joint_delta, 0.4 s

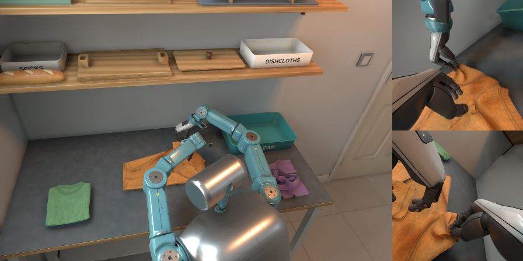R joints 120 33 -87 55 112 -68 -35, 733 -211 864, 1 0 -100, 58 81 0, 0, tips 13 42 124, 22 47 125, 2 50 125. L joints 125 -16 -89 61 67 -81 72, 618 -164 865, 0 -1 -100, -99 13 0, 23, tips 15 -28 124, 21 -66 125, 4 -66 125. Torso joints 79. Base. Camera -243 492 1950, 59 -48 -64, -59 -81 7

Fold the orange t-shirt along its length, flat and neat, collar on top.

Rt507534482i496477488m504489494 L508525506564499470546499t500500500i500501500m500500500 B500500500
